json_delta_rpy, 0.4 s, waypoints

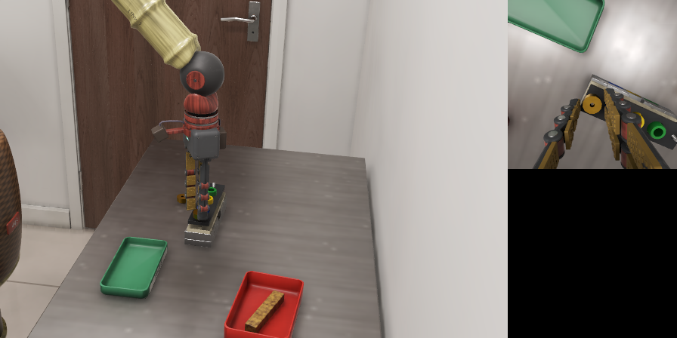R 644 -88 91, 0 0 -100, -41 91 0, 33. Camera 821 -1220 747, -6 89 -45, 99 9 5

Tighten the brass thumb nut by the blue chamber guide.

{"arm": {"position": {"x": 0.8, "y": 0.2, "z": 0.0}, "rotation": {"roll": 0.1, "pitch": 0.1, "yaw": 55.8}}}
